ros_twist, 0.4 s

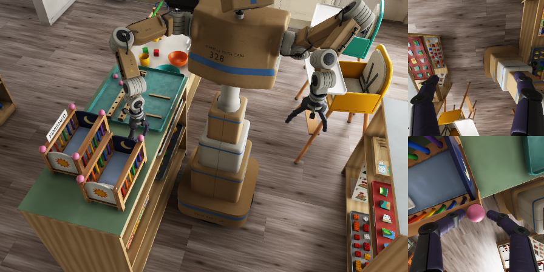R 422 -327 191, 0 1 -100, -93 37 0, 36, tips 0 -26 146, 0 26 146. L 324 374 412, 0 0 -100, 0 -100 0, 126, tips 0 75 146, 0 -74 147. Base. Camera 1366 210 1439, -63 -16 -76, -28 96 4

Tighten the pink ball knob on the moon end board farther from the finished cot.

right_twist: {linear: {x: 0.001, y: 0.001, z: 0.000}, angular: {x: 0.00, y: -0.01, z: 2.23}}
right_gripper: {position: 0.036}
right_thumb: {thumb_x: 0.000, thumb_y: 0.000, thumb_z: 0.000}
right_index: {index_x: 0.000, index_y: 0.000, index_z: 0.000}
left_twist: {linear: {x: 0.000, y: 0.000, z: 0.000}, angular: {x: 0.00, y: 0.00, z: 0.00}}
left_gripper: {position: 0.126}
left_thumb: {thumb_x: 0.000, thumb_y: 0.000, thumb_z: 0.000}
left_index: {index_x: 0.000, index_y: 0.000, index_z: 0.000}
cmd_vel: {linear: {x: 0.000, y: 0.000}, angular: {z: 0.000}}
